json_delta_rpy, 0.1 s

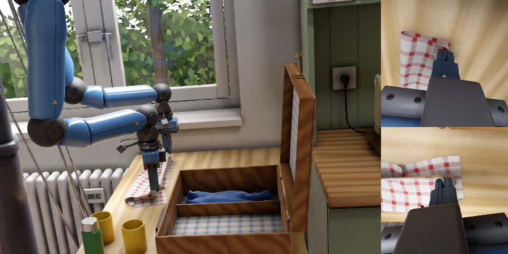R 305 -150 55, 0 0 -100, -34 -94 0, 3. L 480 146 49, 0 0 -100, 85 -53 0, 2. Base. Camera -165 -1516 659, 39 87 -28, 90 -43 -10

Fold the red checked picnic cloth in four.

{"right": {"grip": 0.05}, "left": {"grip": 0.00}}
